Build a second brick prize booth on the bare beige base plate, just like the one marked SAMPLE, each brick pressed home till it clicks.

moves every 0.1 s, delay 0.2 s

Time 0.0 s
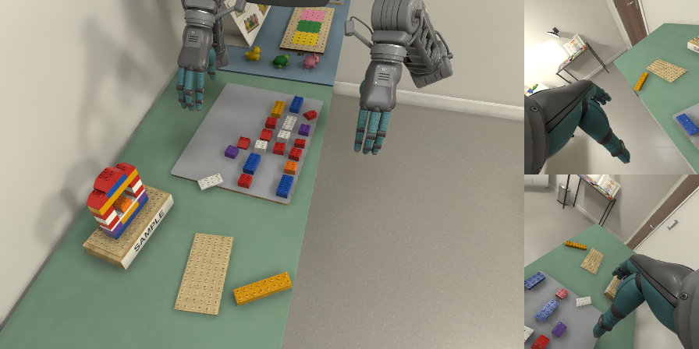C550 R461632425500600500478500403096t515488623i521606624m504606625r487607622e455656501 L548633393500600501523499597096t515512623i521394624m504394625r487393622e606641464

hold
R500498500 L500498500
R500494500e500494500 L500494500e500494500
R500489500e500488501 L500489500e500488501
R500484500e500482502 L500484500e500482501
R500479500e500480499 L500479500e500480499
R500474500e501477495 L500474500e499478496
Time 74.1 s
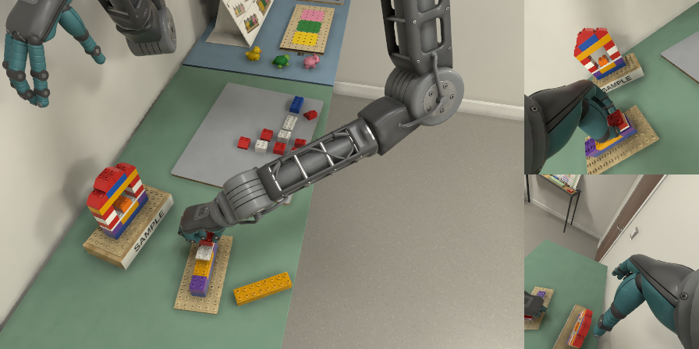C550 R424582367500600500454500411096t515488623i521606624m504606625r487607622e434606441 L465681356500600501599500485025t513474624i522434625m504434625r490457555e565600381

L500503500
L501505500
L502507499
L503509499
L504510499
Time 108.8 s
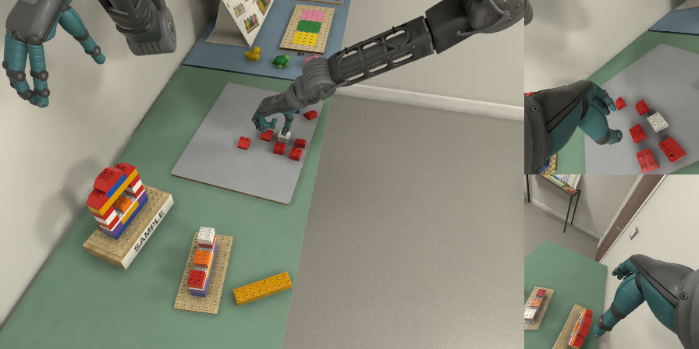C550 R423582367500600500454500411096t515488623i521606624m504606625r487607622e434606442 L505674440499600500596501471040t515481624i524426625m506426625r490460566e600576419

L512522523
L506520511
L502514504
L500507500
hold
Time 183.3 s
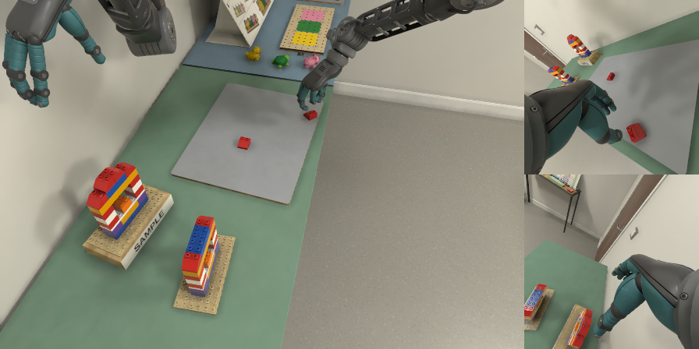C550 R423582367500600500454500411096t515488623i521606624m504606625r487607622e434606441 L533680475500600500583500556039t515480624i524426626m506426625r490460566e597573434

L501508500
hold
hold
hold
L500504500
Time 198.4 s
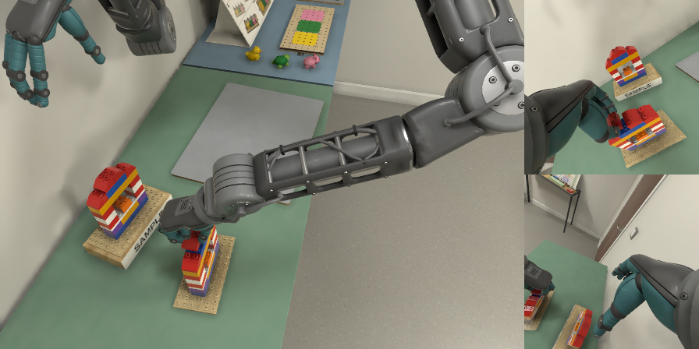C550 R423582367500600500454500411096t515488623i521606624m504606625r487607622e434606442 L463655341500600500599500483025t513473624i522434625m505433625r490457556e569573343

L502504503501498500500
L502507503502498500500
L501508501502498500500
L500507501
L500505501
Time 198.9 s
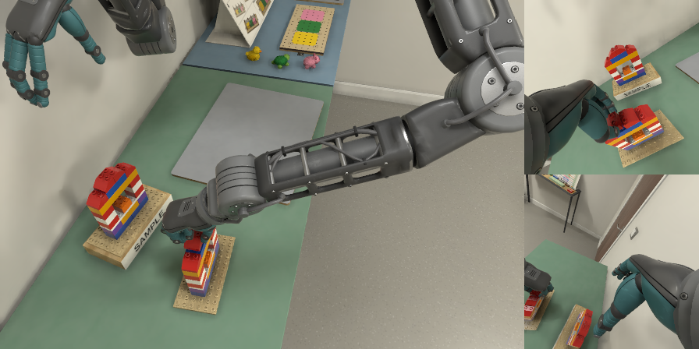C550 R423582367500600500454500411096t515488623i521606624m504606625r487607622e434606442 L464657342500600502599500486025t513473624i522434625m505433625r490457556e569574344

L500504501500499500500
L500504500
L501504500
L502505500t506461483m500520491
L502507500
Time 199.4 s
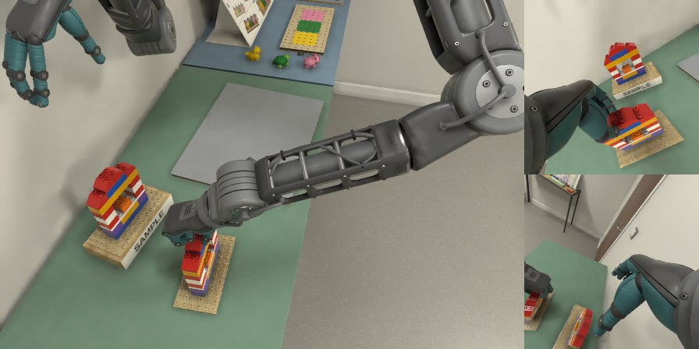C550 R423582367500600500454500411096t515488623i521606624m504606625r487607622e434606442 L463659343500600503599501487025t513473624i522434625m505433625r490457556e569575344

L503508500
L503509501
L504509501
L504509501
hold
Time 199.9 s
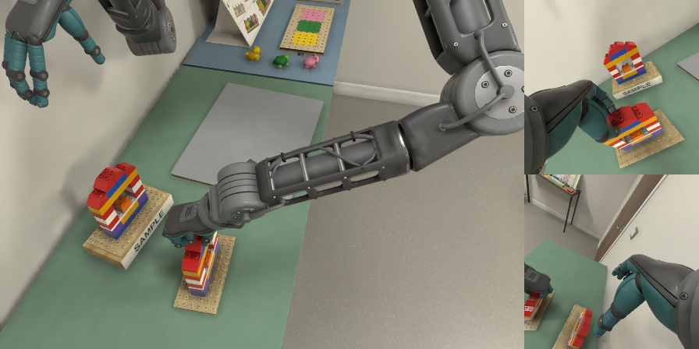C550 R423582366500600500454500411096t515488623i521606624m504606625r487607622e434606442 L463660343499600502599501487025t513473624i523434625m506433625r490457556e569575345

hold
L502505500t503479494i499512497m500510497
L500501500t500501500i500501500m500501500
L500501500t500502500i500498500m500498500
L500500500t500504500i500496500m500496500
L501496500t500507500i500492500m500493500r500501502
L501490500t501506500i500493500m500493500r500501505
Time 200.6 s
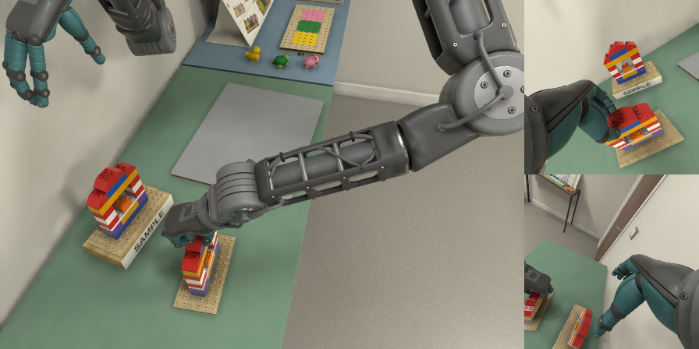C550 R423582367500600500454500411096t515488623i521606624m504606625r487607622e434606442 L463660343500600503599500487031t513476624i523431625m506431625r490457556e568575345

L503480499t501503500i500497500m500497500r500501505
L508473498t501500500i501500500r500501505
L520470496t501499500r500501505
L532472495m500501500r500502504
L539476494r500501503
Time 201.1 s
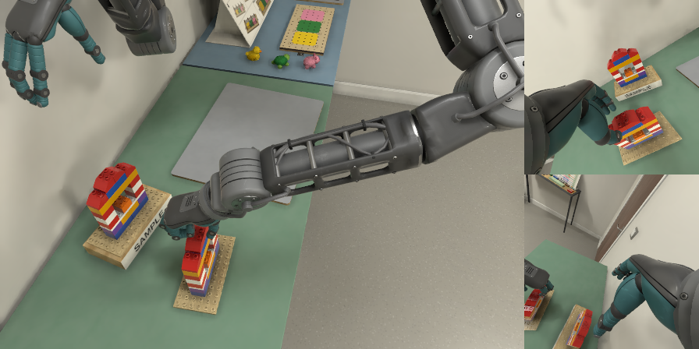C550 R423582367500600500454500411096t515488623i521606624m504606625r487607622e434606442 L467650342500600502599500487040t514481624i524426626m506425625r490458563e575569344

L538481494
L532486495
L526490496
L518494497
L511497498
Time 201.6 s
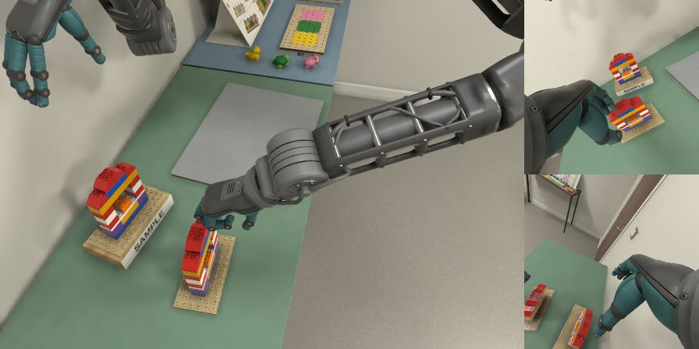C550 R423582367500600500454500411096t515488623i521606624m504606625r487607622e434606442 L484640340500600502599500487040t515481624i524426626m506426625r490459566e588558347

hold
L501500500
hold
hold
hold
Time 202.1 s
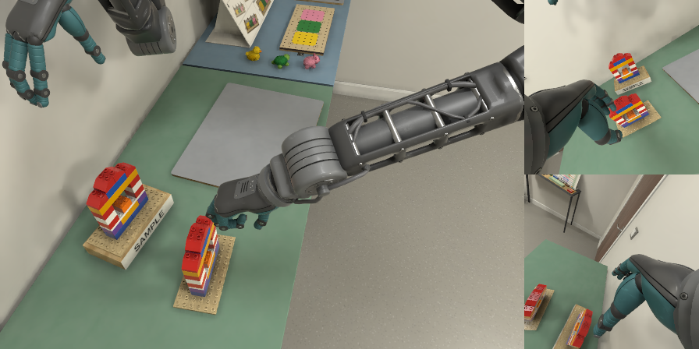C550 R423582367500600500454500411096t515488623i521606624m504606625r487607622e434606442 L488639339500600503599501487040t515481624i524426626m506426625r490459566e592554348

hold
hold
hold
hold
hold
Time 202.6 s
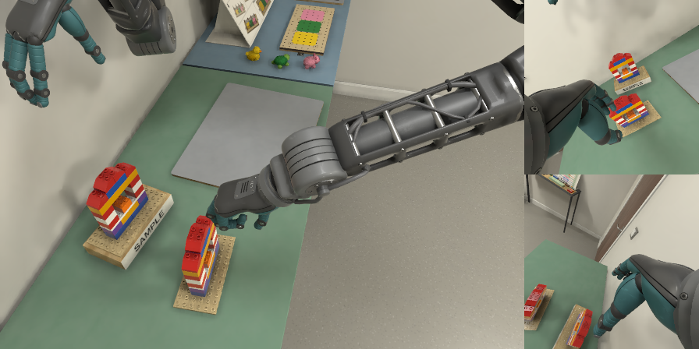C550 R423582367500600500454500411096t515488623i521606624m504606625r487607622e434606442 L488639339500600503599500487040t515481624i524426626m506426625r490459566e592554348

done
